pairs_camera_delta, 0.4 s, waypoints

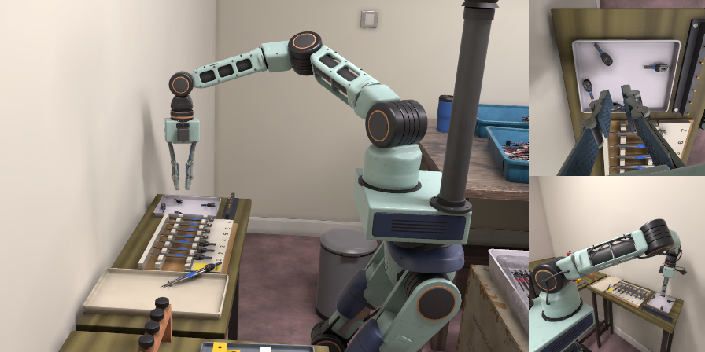R -235 18 1705, -3 97 25, 98 -3 21, 18. Base. Camera 1471, 4 -94 -33

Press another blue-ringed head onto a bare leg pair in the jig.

position x=-16 y=+14 z=+50 rotation rx=+0.7 ry=-21.2 rz=-7.7 | base forward=+0 left=+0 turn_left=+0.0
